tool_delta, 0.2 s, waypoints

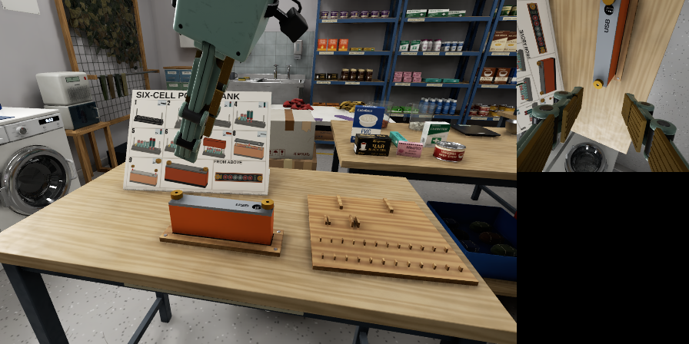R -98 115 420, -35 86 37, -19 32 -93, 60. Base. Camera 363, 0 40 92, 100 -1 0

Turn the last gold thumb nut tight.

R505500504498500500500 B500500500
